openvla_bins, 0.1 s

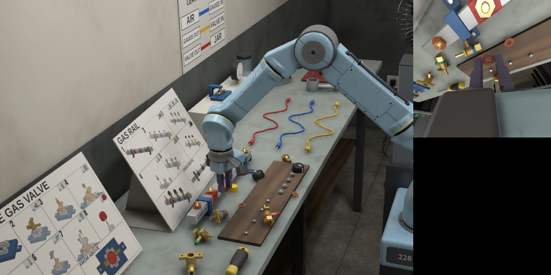R 44 138 1794, 5 92 39, 67 -32 67, 21. Base. Camera 925, -5 -92 -39

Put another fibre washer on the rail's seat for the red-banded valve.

119 124 137 128 110 121 67 128 128 128
